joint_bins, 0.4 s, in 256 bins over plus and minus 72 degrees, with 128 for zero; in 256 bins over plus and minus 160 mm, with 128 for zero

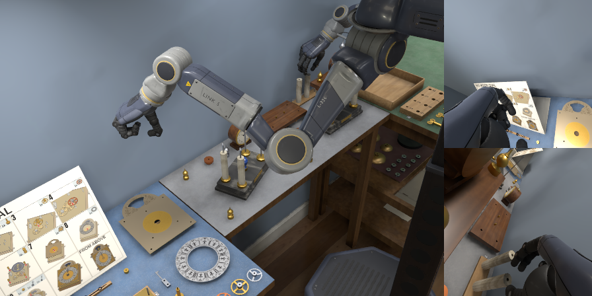R joints 70 59 -101 61 115 -49 -101, 510 -340 957, 25 -1 -97, 36 93 9, 28, tips 15 25 124, 24 68 125, 7 68 125, -10 40 66, -22 39 59. L joints 73 64 -53 80 42 -81 17, 512 544 1211, 0 0 -100, -87 -49 0, 25, tips 16 -19 107, 16 -74 108, 6 -43 74, -10 -40 66, -21 -39 60. Torso joints 795. Base. Camera -210 1108 1889, 49 -60 -63, -80 -59 -7

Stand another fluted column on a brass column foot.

127 126 129 125 129 127 125 76 128 128 128 128 128 128 128 128 128 128 128 128 128 128 128 128 128 128 128 128 128 128 67 128 128 128 128 128 128 128 128 128 128 128 128 128 128 128 128 128 128 128
